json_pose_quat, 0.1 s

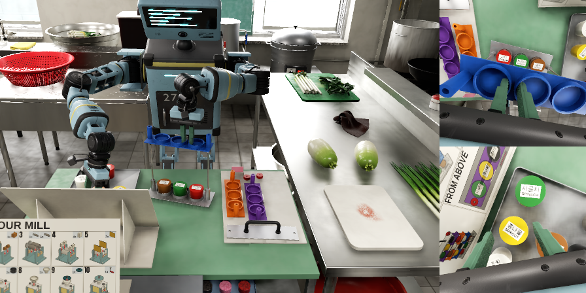R 626 -313 929, 17 -24 -96, -81 -58 1, 69. L 528 28 1104, 0 0 -100, -26 -96 0, 17. Base. Camera 1737 84 1733, -88 4 -47, 4 100 3
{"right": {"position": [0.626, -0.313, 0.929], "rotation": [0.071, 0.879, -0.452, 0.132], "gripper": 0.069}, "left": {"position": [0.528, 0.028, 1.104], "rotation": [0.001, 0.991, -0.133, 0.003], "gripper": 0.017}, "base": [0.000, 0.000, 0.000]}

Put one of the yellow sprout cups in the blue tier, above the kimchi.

{"left": {"position": [0.528, 0.028, 1.100], "rotation": [-0.003, 0.990, -0.138, -0.002], "gripper": 0.000}}
